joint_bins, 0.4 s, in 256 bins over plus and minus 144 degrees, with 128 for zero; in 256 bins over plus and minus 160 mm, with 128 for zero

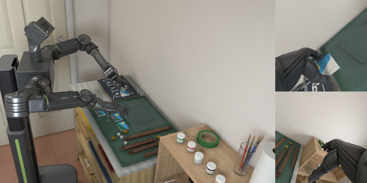R joints 32 114 -33 133 48 -34 70, 463 -390 1157, 42 -4 -91, 90 -8 42, 81, tips 13 -10 103, 18 89 104, 3 90 105, -11 90 102, -24 88 86. L joints 98 41 -124 99 46 -55 97, 591 205 928, 4 -3 -100, -96 -27 -3, 52, tips 13 -8 104, 20 -72 106, 6 -72 105, -8 -35 47, -18 -35 43. Torso joints 766. Base. Camera 296 -1507 2000, 19 83 -52, 98 -19 6

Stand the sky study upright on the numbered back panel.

128 128 128 128 128 128 128 255 128 128 128 128 128 128 128 128 128 128 128 128 128 128 128 123 131 130 115 133 139 115 117 128 128 128 128 128 128 128 128 128 128 128 128 128 128 128 127 128 128 128
